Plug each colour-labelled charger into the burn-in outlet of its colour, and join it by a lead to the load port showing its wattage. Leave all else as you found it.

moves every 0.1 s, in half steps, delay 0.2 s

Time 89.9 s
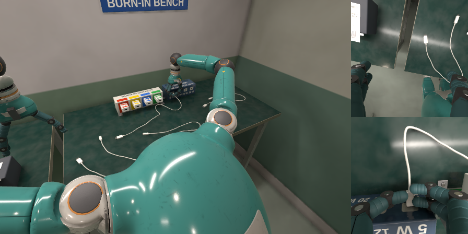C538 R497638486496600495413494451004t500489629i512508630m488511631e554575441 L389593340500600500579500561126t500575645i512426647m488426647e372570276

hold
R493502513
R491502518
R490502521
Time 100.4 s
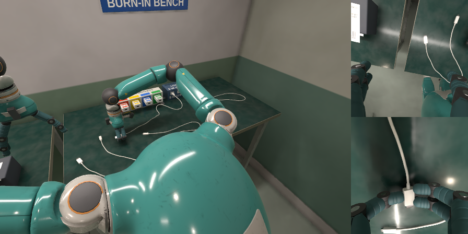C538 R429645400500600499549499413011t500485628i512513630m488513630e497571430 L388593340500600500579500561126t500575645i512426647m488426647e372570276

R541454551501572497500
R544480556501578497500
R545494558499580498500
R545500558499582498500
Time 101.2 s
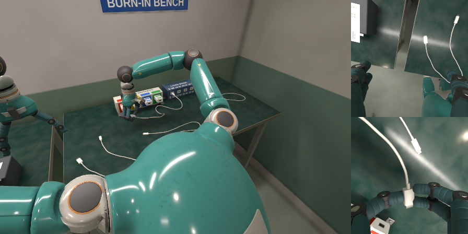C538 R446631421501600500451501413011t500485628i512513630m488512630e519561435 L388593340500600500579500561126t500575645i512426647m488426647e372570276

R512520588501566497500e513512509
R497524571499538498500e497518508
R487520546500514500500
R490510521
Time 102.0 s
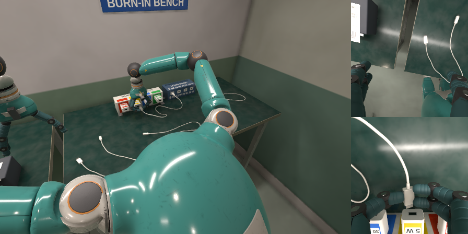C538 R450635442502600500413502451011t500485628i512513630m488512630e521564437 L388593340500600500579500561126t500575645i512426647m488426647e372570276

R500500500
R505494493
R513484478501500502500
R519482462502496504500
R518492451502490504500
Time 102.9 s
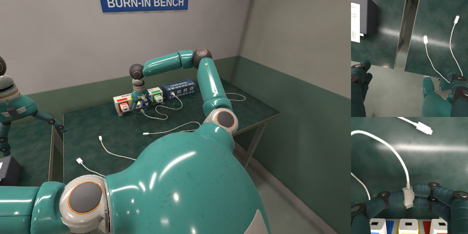C538 R453637432500600501416501445011t500485628i512513630m488512630e525563437 L388593340500600500579500561126t500575645i512426647m488426647e372570276

R498538501
R500524500e494504501
R500514500
hold
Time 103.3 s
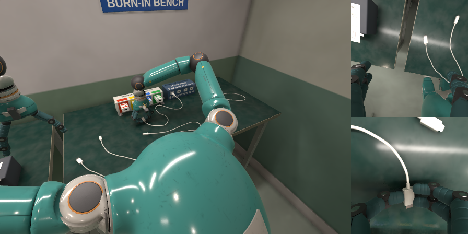C538 R453648432501600501417501444011t500485628i512513630m488512630e523567438 L388593340500600500579500561126t500575645i512426647m488426647e372570276

hold
hold
Rt500506497i500495498m500494497
Rt500499500i500499500m500499500
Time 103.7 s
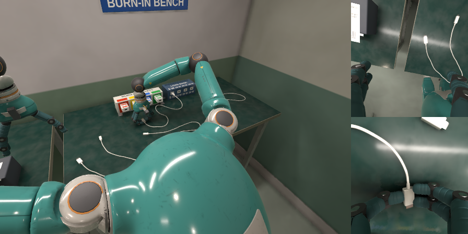C538 R453649432501600502417501444011t500485628i512513630m488512630e522567438 L388593340500600500579500561126t500575645i512426647m488426647e372570276

Rt500499500i500501500m500501500
Rt500498500i500503500m500503500
Rt500497500i500504500m500504500
Rt500494500i500507500m500508500
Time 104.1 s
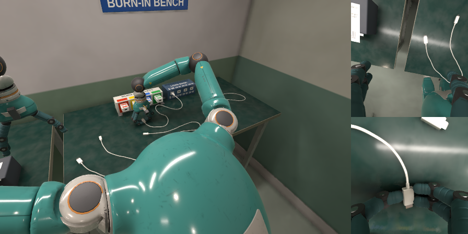C538 R453649432501600502417501444015t500482629i512514630m488514631e523567438 L388593340500600500579500561126t500575645i512426647m488426647e372570276

Rt500495500
Rt500498500
hold
hold
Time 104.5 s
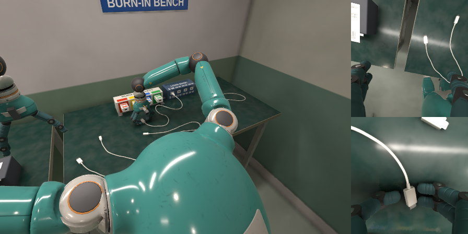C538 R453649432501600501417501444027t500477629i512521630m488521631e523567438 L388593340500600500579500561126t500575645i512426647m488426647e372570276

R500490500
R500474500
R500464500
R501464502
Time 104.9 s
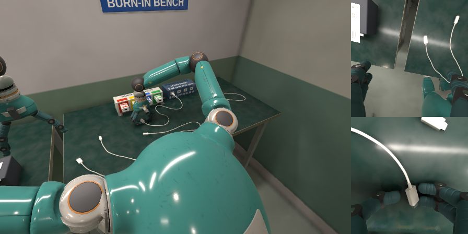C538 R453647432501600501417501444027t500477629i512521630m488522631e523566438 L388593340500600500579500561126t500575645i512426647m488426647e372570276

R500474500
R500488500
hold
hold
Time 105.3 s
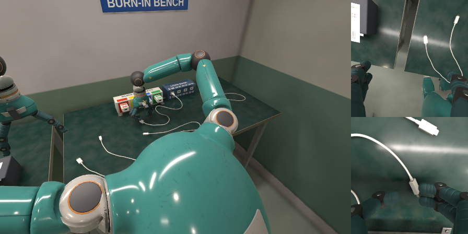C538 R453641432501600501417501444027t500477629i512521630m488522631e524564437 L388593340500600500579500561126t500575645i512426647m488426647e372570276

hold
hold
hold
hold
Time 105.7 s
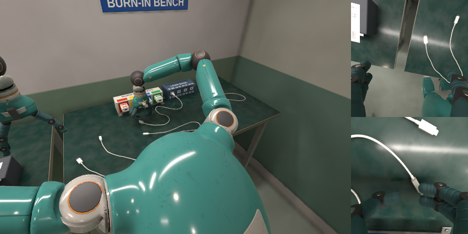C538 R453641432501600501417501444027t500477629i512521630m488522631e524564437 L388593340500600500579500561126t500575645i512426647m488426647e372570276

hold
hold
hold
R499500498
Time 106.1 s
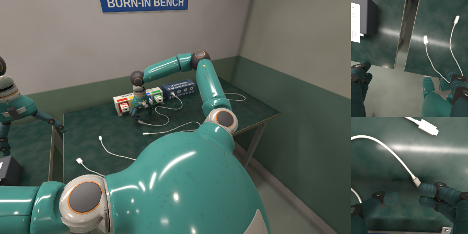C538 R453641432501600501417501444027t500477629i512521630m488522631e524564437 L388593340500600500579500561126t500575645i512426647m488426647e372570276

hold
hold
hold
hold
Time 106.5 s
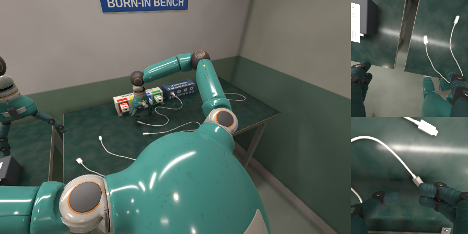C538 R453641431501600501417501444027t500477629i512521630m488522631e524564437 L388593340500600500579500561126t500575645i512426647m488426647e372570276

hold
hold
hold
hold
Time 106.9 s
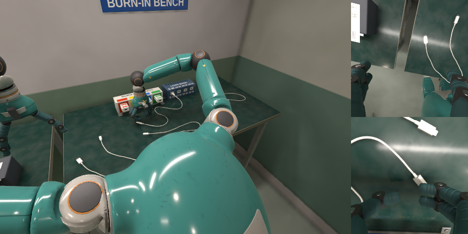C538 R453641431501600501417501444027t500477629i512521630m488522631e524564437 L388593340500600500579500561126t500575645i512426647m488426647e372570276

hold
hold
hold
hold
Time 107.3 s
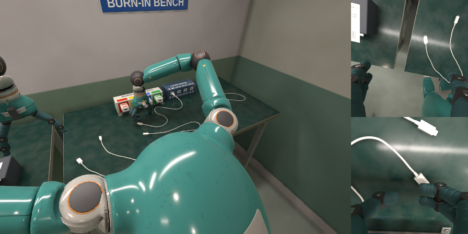C538 R453641431501600501417501444027t500477629i512521630m488522631e524564437 L388593340500600500579500561126t500575645i512426647m488426647e372570276

hold
hold
hold
hold
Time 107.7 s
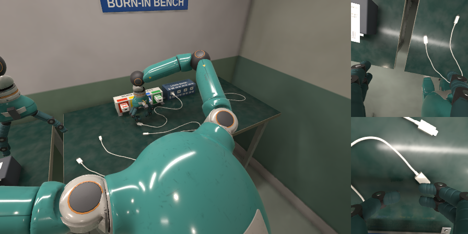C538 R453641431501600501417501444027t500477629i512521630m488522631e524564437 L388593340500600500579500561126t500575645i512426647m488426647e372570276

hold
hold
R499502494500480500500
R495504485500454500500
R493506477500430500500
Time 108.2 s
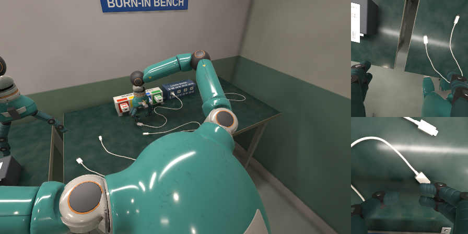C538 R453641431501600501420501440027t500477629i512521630m488522631e524564437 L388593340500600500579500561126t500575645i512426647m488426647e372570276

R491506473500418500500e489508501
R492504475500428500500e491504500
R496502482500448500500e494504501
R498502492500474500500
